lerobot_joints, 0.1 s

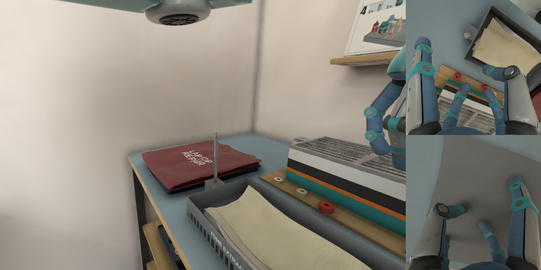R joints 47 78 -62 80 89 -71 59, 451 -536 13, 0 0 -100, 68 -73 0, 29, tips 0 -20 123, 73 0 123, 0 23 123, -73 0 123. L joints 97 25 -73 87 -83 91 -135, 428 -5 202, -1 0 -100, -80 60 1, 29, tips 0 28 123, 82 0 119, 0 -15 123, -36 0 123. Torso joints 430. Base. Head 39 15. Camera 150 59 271, 75 61 -26, 63 -78 0
{"right_j1.pos": 47.0, "right_j2.pos": 78.0, "right_j3.pos": -61.7, "right_j4.pos": 79.9, "right_j5.pos": 89.0, "right_j6.pos": -70.5, "right_j7.pos": 58.6, "right_grip.pos": 23, "right_thumb_x.pos": 0.0, "right_thumb_y.pos": -19.7, "right_thumb_z.pos": 123.0, "right_index_x.pos": 73.2, "right_index_y.pos": 0.0, "right_index_z.pos": 123.2, "right_middle_x.pos": 0.0, "right_middle_y.pos": 23.0, "right_middle_z.pos": 122.8, "right_ring_x.pos": -72.7, "right_ring_y.pos": 0.0, "right_ring_z.pos": 123.2, "left_j1.pos": 96.8, "left_j2.pos": 24.8, "left_j3.pos": -72.8, "left_j4.pos": 86.8, "left_j5.pos": -82.6, "left_j6.pos": 91.1, "left_j7.pos": -135.4, "left_grip.pos": 23, "left_thumb_x.pos": 0.0, "left_thumb_y.pos": 27.8, "left_thumb_z.pos": 123.2, "left_index_x.pos": 81.9, "left_index_y.pos": 0.0, "left_index_z.pos": 119.4, "left_middle_x.pos": 0.0, "left_middle_y.pos": -14.7, "left_middle_z.pos": 123.0, "left_ring_x.pos": -36.4, "left_ring_y.pos": 0.0, "left_ring_z.pos": 123.2, "t1.pos": 429.9, "forward.pos": 0.0, "left.pos": 0.0, "turn_left.pos": 0.0, "pan.pos": 38.9, "tilt.pos": 15.0}

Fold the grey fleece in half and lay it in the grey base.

{"right_j1.pos": 46.9, "right_j2.pos": 77.7, "right_j3.pos": -61.7, "right_j4.pos": 79.4, "right_j5.pos": 88.9, "right_j6.pos": -70.3, "right_j7.pos": 58.3, "right_grip.pos": 23, "right_thumb_x.pos": 0.0, "right_thumb_y.pos": -20.3, "right_thumb_z.pos": 123.0, "right_index_x.pos": 73.5, "right_index_y.pos": 0.0, "right_index_z.pos": 123.0, "right_middle_x.pos": 0.0, "right_middle_y.pos": 23.1, "right_middle_z.pos": 122.7, "right_ring_x.pos": -71.9, "right_ring_y.pos": 0.0, "right_ring_z.pos": 123.5, "left_j1.pos": 96.8, "left_j2.pos": 24.7, "left_j3.pos": -72.8, "left_j4.pos": 86.6, "left_j5.pos": -82.5, "left_j6.pos": 91.1, "left_j7.pos": -135.4, "left_grip.pos": 23, "left_thumb_x.pos": 0.0, "left_thumb_y.pos": 27.8, "left_thumb_z.pos": 123.1, "left_index_x.pos": 81.8, "left_index_y.pos": 0.0, "left_index_z.pos": 119.5, "left_middle_x.pos": 0.0, "left_middle_y.pos": -14.7, "left_middle_z.pos": 122.5, "left_ring_x.pos": -36.8, "left_ring_y.pos": 0.0, "left_ring_z.pos": 123.4, "t1.pos": 429.7, "forward.pos": 0.0, "left.pos": 0.0, "turn_left.pos": 0.0, "pan.pos": 38.9, "tilt.pos": 15.0}
